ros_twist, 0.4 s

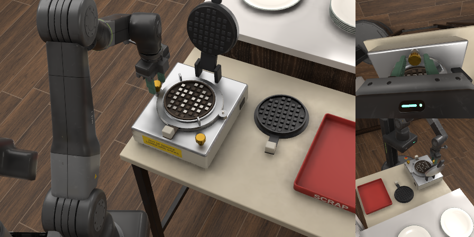R 550 -132 888, 0 0 -100, 89 -46 -1, 42. Base. Camera -493 -367 2047, 61 11 -78, 6 -99 -9

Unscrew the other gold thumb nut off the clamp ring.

twist: {linear: {x: 0.000, y: 0.000, z: 0.000}, angular: {x: -0.01, y: 0.01, z: -2.04}}
gripper: {position: 0.015}
cmd_vel: {linear: {x: 0.000, y: 0.000}, angular: {z: 0.000}}
